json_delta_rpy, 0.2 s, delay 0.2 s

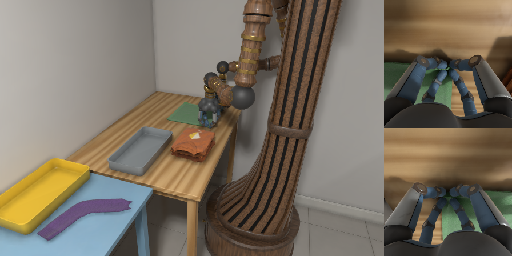R 324 -298 815, 0 0 -100, 72 70 0, 20, tips 0 -21 175, 20 0 176, 0 19 174, -19 0 176. L 327 -39 815, 0 0 -100, -70 71 0, 17, tips 0 19 175, 17 1 174, 0 -17 173, -16 0 173. Base. Camera -57 1404 1580, 28 -84 -47, -94 -33 2

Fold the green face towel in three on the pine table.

{"right": {"position": {"x": 0.3, "y": 0.2, "z": 0.5}, "grip": 0.04, "thumb": {"thumb_x": 0.0, "thumb_y": 6.6, "thumb_z": -3.2}, "index": {"index_x": -10.1, "index_y": 0.0, "index_z": -4.8}, "middle": {"middle_x": 0.0, "middle_y": -9.3, "middle_z": -4.7}, "ring": {"ring_x": 9.5, "ring_y": 0.0, "ring_z": -4.8}}, "left": {"grip": 0.03, "thumb": {"thumb_x": 0.0, "thumb_y": -4.1, "thumb_z": -1.9}, "index": {"index_x": -6.2, "index_y": -0.1, "index_z": -3.7}, "middle": {"middle_x": 0.0, "middle_y": 6.4, "middle_z": -3.3}, "ring": {"ring_x": 6.4, "ring_y": 0.4, "ring_z": -3.2}}}
